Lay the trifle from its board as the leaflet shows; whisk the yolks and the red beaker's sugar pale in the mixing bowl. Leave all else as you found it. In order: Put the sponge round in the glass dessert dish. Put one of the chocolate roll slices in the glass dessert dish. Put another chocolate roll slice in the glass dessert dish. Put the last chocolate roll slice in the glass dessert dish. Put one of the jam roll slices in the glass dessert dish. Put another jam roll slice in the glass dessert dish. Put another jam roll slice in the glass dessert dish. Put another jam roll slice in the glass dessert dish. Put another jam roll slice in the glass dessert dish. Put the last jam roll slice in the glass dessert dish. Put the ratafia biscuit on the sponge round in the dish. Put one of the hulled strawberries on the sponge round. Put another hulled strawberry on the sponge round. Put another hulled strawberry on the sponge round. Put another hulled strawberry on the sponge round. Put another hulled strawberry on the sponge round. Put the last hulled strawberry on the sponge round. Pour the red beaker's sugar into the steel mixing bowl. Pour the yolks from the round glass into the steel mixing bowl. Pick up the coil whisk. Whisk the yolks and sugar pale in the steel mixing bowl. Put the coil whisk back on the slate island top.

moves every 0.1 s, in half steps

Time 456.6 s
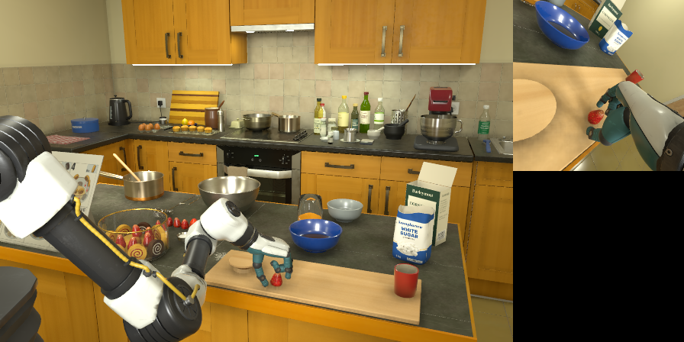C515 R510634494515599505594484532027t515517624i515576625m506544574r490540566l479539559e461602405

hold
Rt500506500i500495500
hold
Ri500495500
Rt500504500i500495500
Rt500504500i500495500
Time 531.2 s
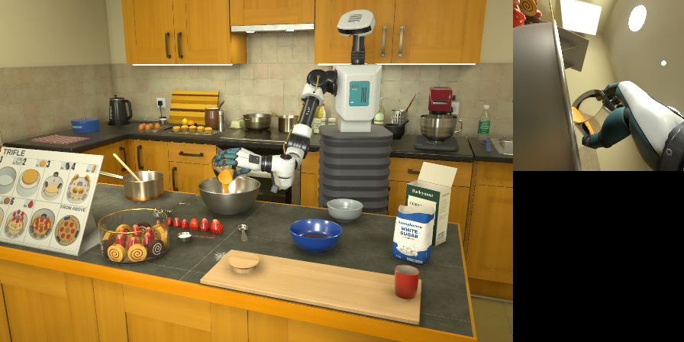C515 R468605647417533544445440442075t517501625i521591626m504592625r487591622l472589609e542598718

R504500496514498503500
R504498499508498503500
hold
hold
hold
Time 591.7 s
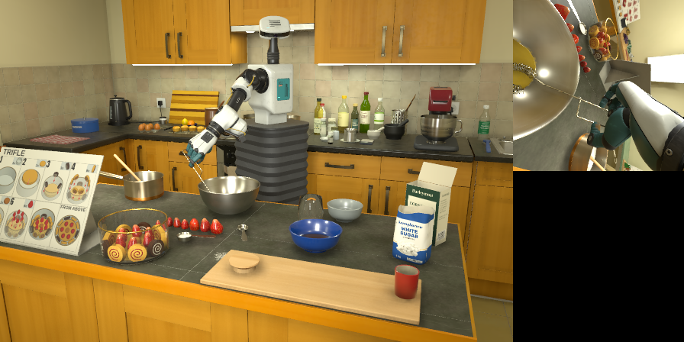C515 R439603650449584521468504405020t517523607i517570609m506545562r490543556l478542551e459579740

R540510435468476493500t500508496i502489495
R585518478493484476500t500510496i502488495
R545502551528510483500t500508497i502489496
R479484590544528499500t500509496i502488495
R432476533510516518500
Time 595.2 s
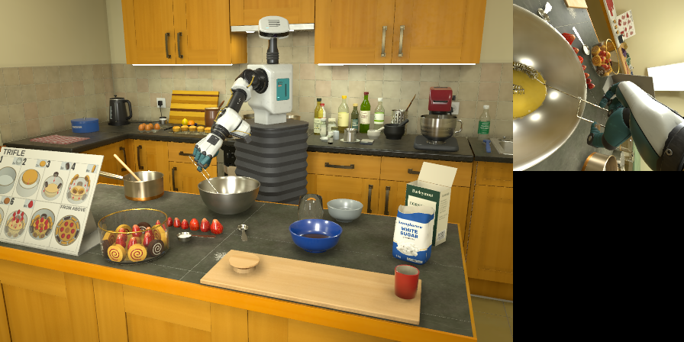C515 R446605645455588513474501403020t517522607i517570609m506545562r490543556l478542551e462581741

R451478570532524510500
R421474491488504528500
R465490439464484518500
R557514435469474488500t501508496i502489495
R582518492500488475500t500510496i502488494
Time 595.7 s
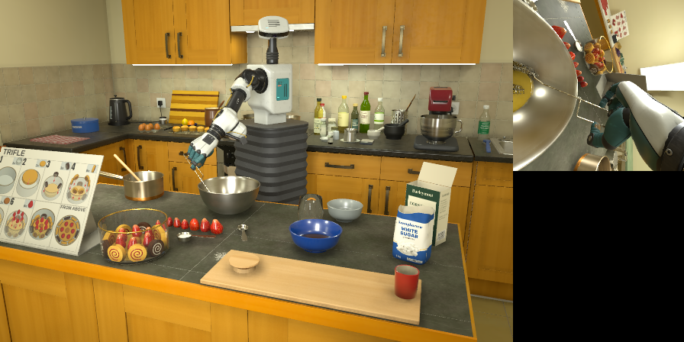C515 R441604642449586506476492403020t517523607i517570609m506545562r490543556l478542551e460580741

R532500567535516485500t500508497i502490496
R464480586541526505500t500510496i502488495
R426474519501510524500
R444484451469490525500
R529508432466476497500t500508496i502489495
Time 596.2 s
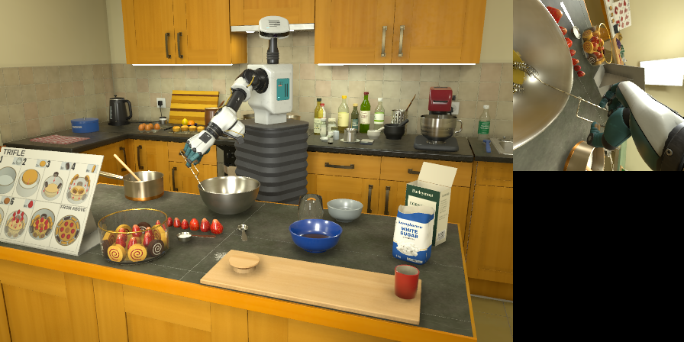C515 R436602646446583514471497404020t517522607i517569608m506545562r490543556l478542551e459579741

R584520471489482474500t500510496i502488495
R551504546523508480500
R484486592545528498500
R435474542515516519500
R430478463474494528500
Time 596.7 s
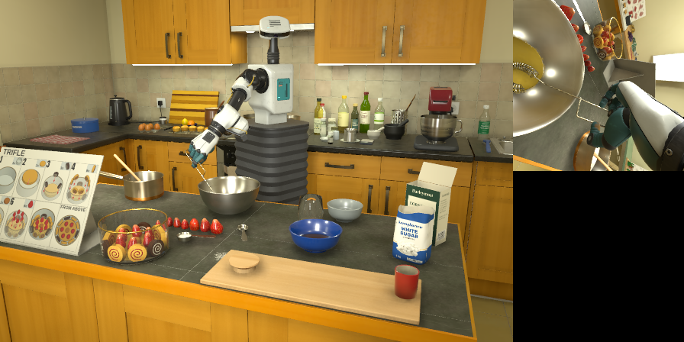C515 R441603652452584524467508406020t517522607i517569608m506545562r490543556l478542551e459579740

R499500431463478508500t500508497i502490496
R580520453479476479500t500509496i502488495
R569512522513498476500t500510496
R503490589545526492500
R444476566530524513500
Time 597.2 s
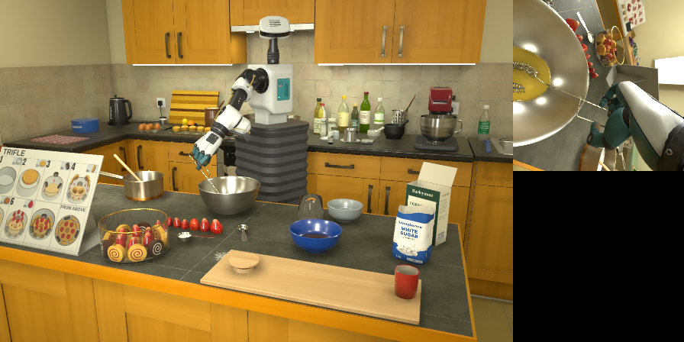C515 R445605649455587520471507405020t517522607i517569608m506545562r490543556l478542551e461580740

R421474482484500530500
R472494435463482517500t500509496
R566518438470474484500i502489495
R582516501503490475500t500510496i502488494
R523494575538518485500
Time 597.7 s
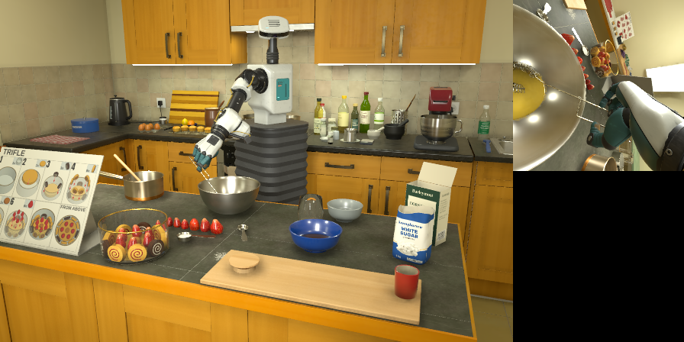C515 R447606644454588511476499403020t517522607i517569608m506545562r490543556l478542551e462581741

R460478582537526506500i502488495
R424474508497508525500
R452488446469488522500
R542512434468476493500t500508496i502489495
R581518465486482477500t499510496i502488494
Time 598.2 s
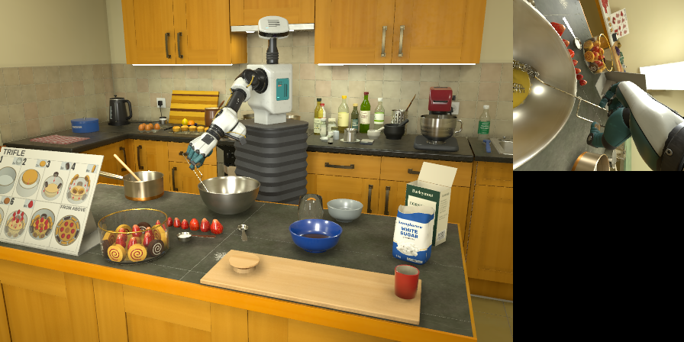C515 R443605641450587505477492403020t517522607i517569608m506545562r490543556l478542551e460580741

R534498517507502490500
R478484544518514504500i502488495
R470486535t500510496
R487492515504504501500t500508497i502489496
Rt500504498i501493497
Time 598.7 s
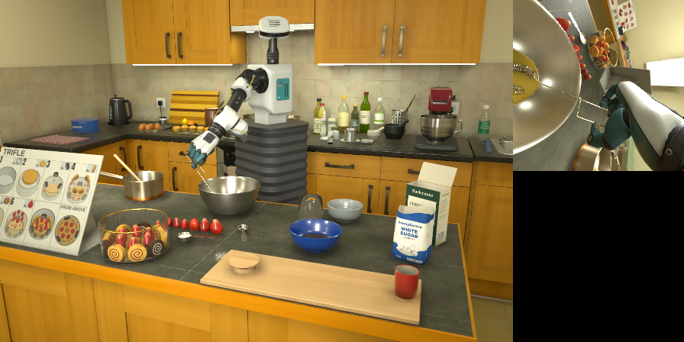C515 R441603647451586514472500404020t517522607i517570608m506545562r490543556l478542551e460580741

Rt500503498i501494497
hold
hold
hold
hold
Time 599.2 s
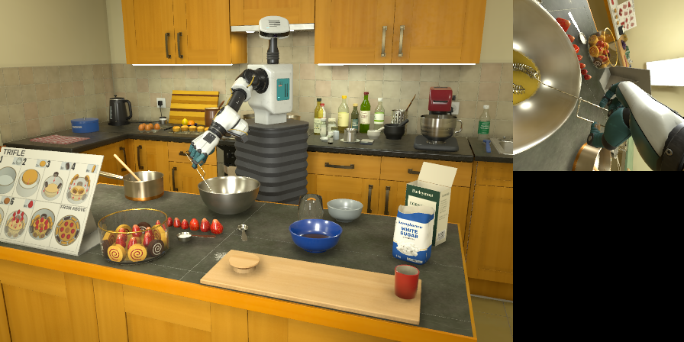C515 R442603647451586515472500404020t517522607i517570608m506545562r490543556l478542551e460580740

R503498537520510495500
R501496558530516493500
R472486514503504509500i501493497
R450484449469488525500t499505498i501492497
R508502428462476507500t499504498i501493498
